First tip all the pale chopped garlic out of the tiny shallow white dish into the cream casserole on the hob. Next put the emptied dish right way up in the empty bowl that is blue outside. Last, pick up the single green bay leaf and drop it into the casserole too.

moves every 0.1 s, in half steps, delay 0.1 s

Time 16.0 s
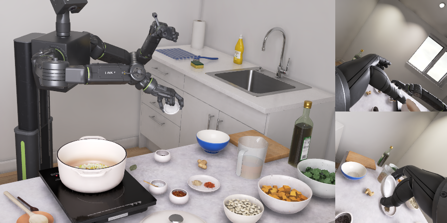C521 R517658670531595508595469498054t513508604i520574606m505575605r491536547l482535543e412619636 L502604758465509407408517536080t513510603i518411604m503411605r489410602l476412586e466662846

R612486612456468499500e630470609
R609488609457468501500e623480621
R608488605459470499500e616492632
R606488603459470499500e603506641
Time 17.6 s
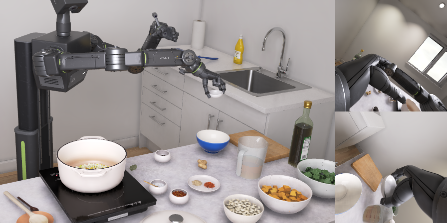C521 R561654711534589468585486551054t513508605i520573605m506575605r491536547l482535543e456618689 L502604759465509407408517536080t513510603i518411604m503411605r489410602l476412586e465662846

R494516497e501520504 L494516497e502520496
R494532497e501536504 L496532498e502536496
R496546498e501548504 L497548497e500548497
R496556498e501556501 L499558499e497556500
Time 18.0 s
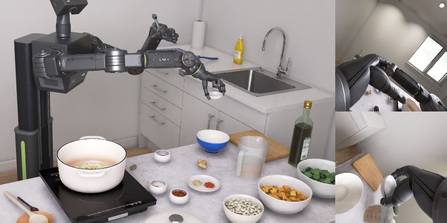C521 R561657710534589468585486550054t513508605i520573605m506575605r491536547l482535543e456620689 L502606759465509407408517536080t513510603i518411604m503411605r489410602l476412586e465665846

R496556498e501556501 L497556497e499554499
R493550498t501511499i500497500m499493499e501552501 L496548498e501550499
R494548500e501554504 L496548498e501550499
R494546500e501554504 L496546498e503550497
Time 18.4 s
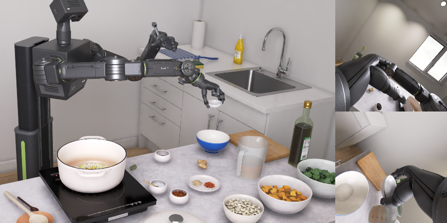C521 R561667710534589468585486550054t513508605i520574605m505575605r491536547l482535543e456629689 L502616759465509407408517536080t513510603i518411604m503411605r489410602l476412586e465674846

R496548498e503554506 L497550500e500550497
R496544498e501550504 L497544500e503546497
R496544498e501550504 L496544498e503546497
R494544500e501552504 L496544498e503548497
